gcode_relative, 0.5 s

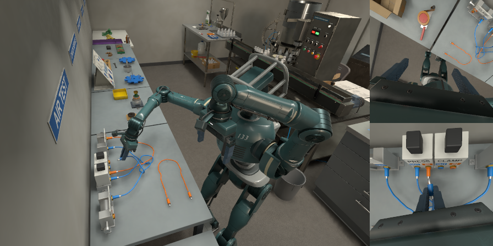R 529 -360 126, 42 -3 -91, -7 -100 0, 12. L 392 140 501, 0 0 -100, 0 -100 0, 110. Base. Camera 777 482 952, -50 -64 -58, -81 59 5

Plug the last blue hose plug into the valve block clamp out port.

T1 G91 G1 X15.5 Y-26.2 Z-66.7 A-0.4 B0.2 C-11.4 S0.0
